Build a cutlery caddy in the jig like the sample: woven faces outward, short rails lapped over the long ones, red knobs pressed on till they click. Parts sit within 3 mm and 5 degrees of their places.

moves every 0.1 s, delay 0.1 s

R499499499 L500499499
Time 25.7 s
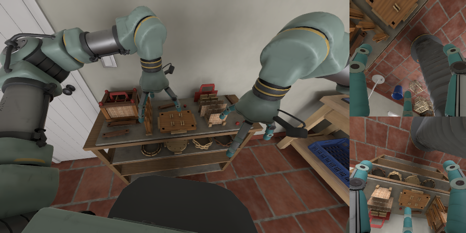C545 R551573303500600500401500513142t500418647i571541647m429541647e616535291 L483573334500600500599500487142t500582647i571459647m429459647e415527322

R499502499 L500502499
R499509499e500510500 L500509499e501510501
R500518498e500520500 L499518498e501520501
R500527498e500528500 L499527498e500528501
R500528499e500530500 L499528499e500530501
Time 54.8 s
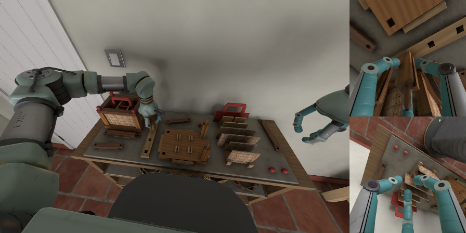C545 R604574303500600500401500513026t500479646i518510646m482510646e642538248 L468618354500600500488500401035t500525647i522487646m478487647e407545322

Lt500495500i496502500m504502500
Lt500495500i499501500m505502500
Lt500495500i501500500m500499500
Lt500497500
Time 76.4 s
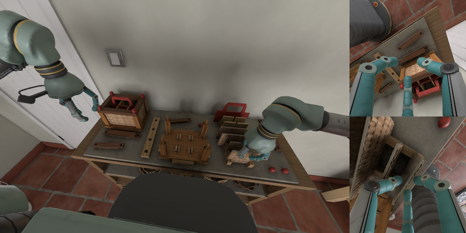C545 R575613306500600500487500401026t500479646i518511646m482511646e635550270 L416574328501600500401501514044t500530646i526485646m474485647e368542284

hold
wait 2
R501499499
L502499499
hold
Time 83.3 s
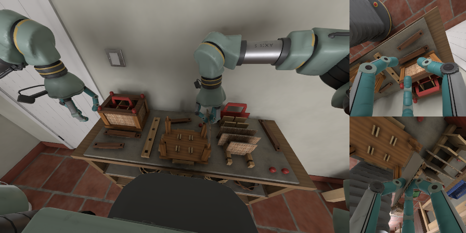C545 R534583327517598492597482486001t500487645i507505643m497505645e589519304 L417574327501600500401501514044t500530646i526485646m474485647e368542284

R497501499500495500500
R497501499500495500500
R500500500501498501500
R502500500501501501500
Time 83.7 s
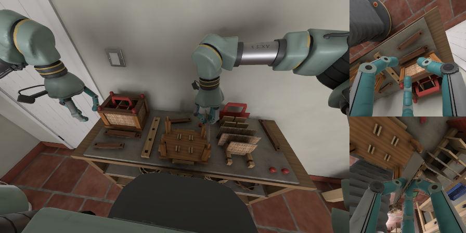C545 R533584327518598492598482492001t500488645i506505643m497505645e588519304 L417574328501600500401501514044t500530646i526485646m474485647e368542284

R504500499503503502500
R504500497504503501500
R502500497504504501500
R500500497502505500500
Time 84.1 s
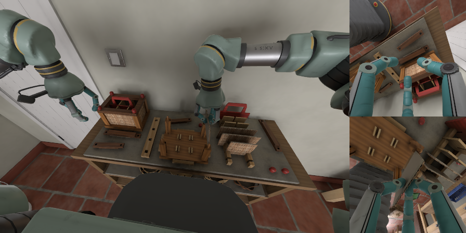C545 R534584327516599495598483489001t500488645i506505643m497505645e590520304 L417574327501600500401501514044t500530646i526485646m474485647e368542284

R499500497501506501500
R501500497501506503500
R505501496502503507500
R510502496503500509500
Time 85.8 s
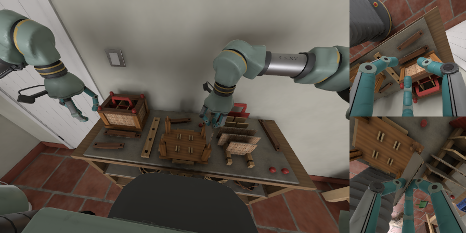C545 R537587326501600500599499484001t500488645i507505643m497505645e602527299 L417574328501600500401501514044t500530646i526485646m474485647e368542284

R501505498
R501511498
R501523498
R502531499
R502537499
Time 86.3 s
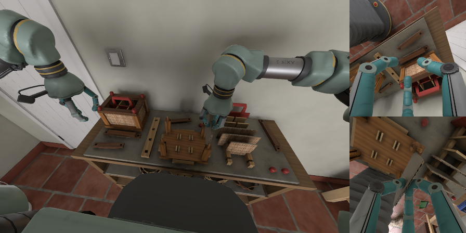C545 R537590326501600500599499484001t500488645i507505643m497505645e603529300 L417574328501600500401501514044t500530646i526485646m474485647e368542284

R501538499
R501533498
R501528498
R501519498
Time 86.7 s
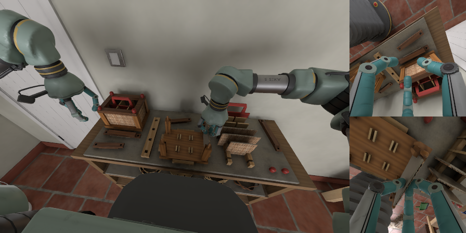C545 R538603325501600500599499484001t500488645i507505643m497505645e603537302 L417574328501600500401501514044t500530646i526485646m474485647e368542284

R501512499
hold
R501502499
hold
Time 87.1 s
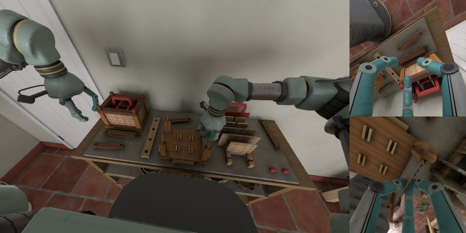C545 R538609325501600500599499484001t500488645i506505643m497505645e603541302 L417574327501600500401501514044t500530646i526485646m474485647e368542284

hold
Rt500515492i483490488m518488486
Rt500500501i499500500m501500500
Rt500499500i501501500m499501500
Rt500498500i502501500m498501500
Rt500497499i503501499m497501499
Rt500492500i506503501m490504500
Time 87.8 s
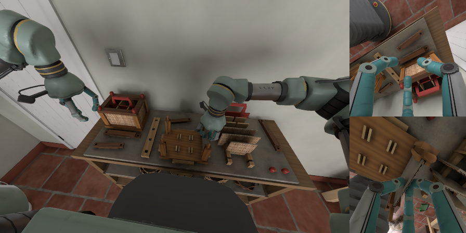C545 R538609326501600500599499484007t500485646i509506644m495506646e603541302 L417574328501600500401501514044t500530646i526485646m474485647e368542284

Rt500491500i508504501m487505500
Rt500494500i507503502m489504501
Rt500500501i505502502
hold
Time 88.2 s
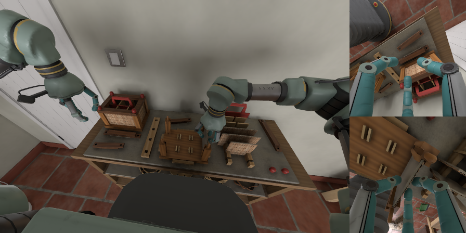C545 R538609325501600500599499484025t500476646i515510645m484510646e603541302 L417574328501600500401501514044t500530646i526485646m474485647e368542284

Ri502501501
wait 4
R500498499t500499500m499500501
hold
hold
R500492498t500501500m501499500
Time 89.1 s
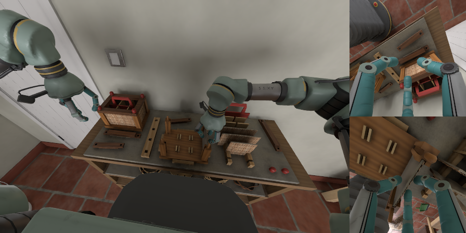C545 R537609325501600500599499484028t500478647i518511647m481511647e603541302 L417574328501600500401501514044t500530646i526485646m474485647e368542284

R501485498
R503475498500503500500
R508471497500508500500
R518474495500519501500
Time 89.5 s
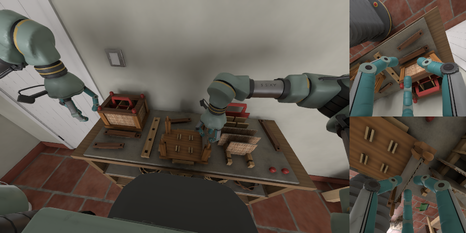C545 R538605325501600500599499483027t500479647i518511647m482511647e603538302 L417574328501600500401501514044t500530646i526485646m474485647e368542284

R528482492500530501500
R537491490500539500500
R540497489500544500500
R542500489500546500500
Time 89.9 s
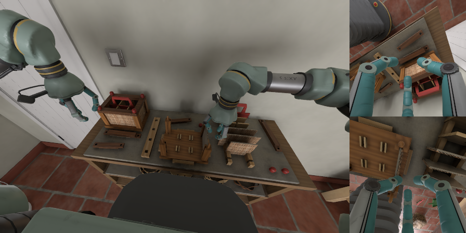C545 R545598324500600500589500455026t500479647i518511647m482510647e610536296 L417574328501600500401501514044t500530646i526485646m474485647e368542284

R542501489500547500500
R542501489500546500500
R541501489500546500500
R541502489500546500500
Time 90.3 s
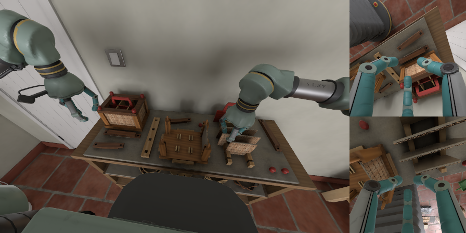C545 R559599320500600500553500415026t500479647i519511647m482510647e621539287 L417574328501600500401501514044t500530646i526485646m474485647e368542284

R540504490500545500500
R535510491500539500500
R527518493500530499500
R516527495500518499500
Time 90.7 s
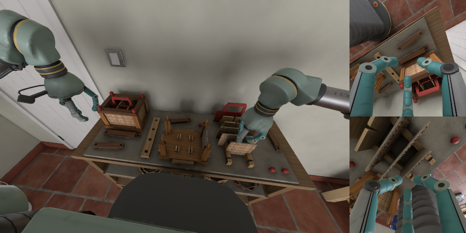C545 R572600317499600500503500400026t500479647i519511647m482510647e630543276 L417574328501600500401501514044t500530646i526485646m474485647e368542284

R508532497500509499500
R503529498500503500500
R500521499
R500511499
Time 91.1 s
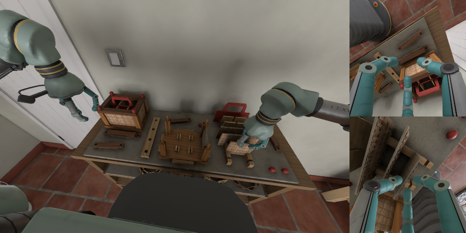C545 R577610316500600500487500401026t500479647i519511647m482510647e632549273 L417574328501600500401501514044t500530646i526485646m474485647e368542285

hold
hold
hold
Rt500505500i496498500m504498500
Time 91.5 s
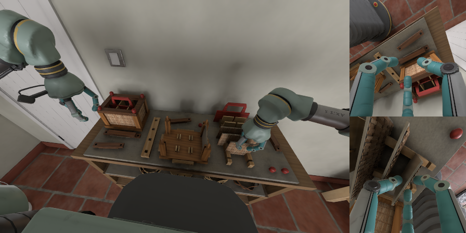C545 R577613316500600500487500401026t500479647i519511647m482510647e632551273 L417574328501600500401501514044t500530646i526485646m474485647e368542284

Rt500506500i496497500m505497500
Rt500506500i496497500
Rt500506500i495497500m505497500
Rt500506500i495497500m505497500
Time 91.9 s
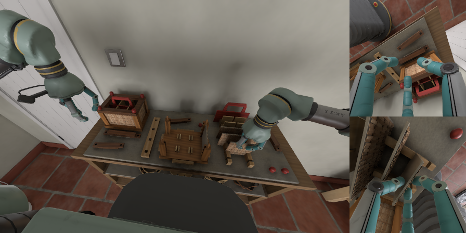C545 R577613316500600500487500401016t500485647i515508647m486508647e632551273 L417574328501600500401501514044t500530646i526485646m474485647e368542284

Rt500501500i495497500m505497500
Rt500500499i495497499m500499499
Ri494496499
Ri494496499
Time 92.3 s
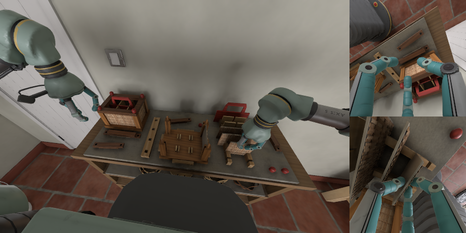C545 R577613316500600500487500401011t500485647i510506647m489507647e632551273 L417574328501600500401501514044t500530646i526485646m474485647e368542284

Rt500508497i493495496m509494496
Rt500521489i480487484m524486485
Rt500531480i470481470m534480471
Rt500533476i469479467m532480469
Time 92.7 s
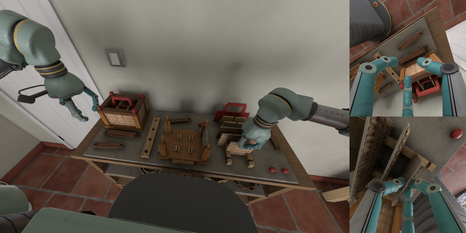C545 R577613316500600500487500401003t500487647i505505645m494505645e632551273 L417574328501600500401501514044t500530646i526485646m474485647e368542284

Rt500532477i470479468m530480470
Rt500531478i469480467m531480468
hold
hold
R500492499
